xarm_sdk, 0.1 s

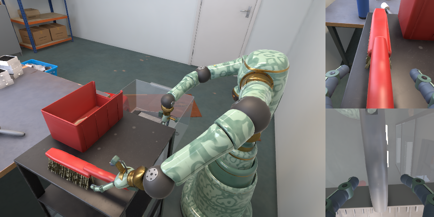R 386 136 59, -1 0 -100, 0 100 0, 45, tips 0 -28 97, 0 27 97. L 362 615 282, 89 0 -46, 0 -100 0, 65, tips 0 38 96, 0 -38 97. Camera 126 835 720, 31 -75 -58, -90 -42 8
right.set_servo_cartesian([386.3, 135.8, 58.9, 179.9, -0.5, 179.8])
right.set_gripper_position(456)
right.move_thumb(0.0, -28.1, 96.5)
right.move_index(0.0, 27.4, 96.7)
left.set_servo_cartesian([361.7, 614.8, 282.4, -179.8, -62.5, -0.1])
left.set_gripper_position(666)
left.move_thumb(0.0, 38.2, 96.4)
left.move_index(0.0, -38.0, 96.8)

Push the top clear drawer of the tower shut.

right.set_servo_cartesian([390.5, 133.5, 92.0, 179.2, -0.2, 179.8])
right.set_gripper_position(459)
right.move_thumb(0.0, -28.4, 96.2)
right.move_index(0.0, 28.4, 96.5)
left.set_servo_cartesian([351.5, 615.0, 299.7, -179.8, -62.5, -0.1])
left.set_gripper_position(665)
left.move_thumb(0.0, 38.1, 96.5)
left.move_index(0.0, -38.0, 96.5)
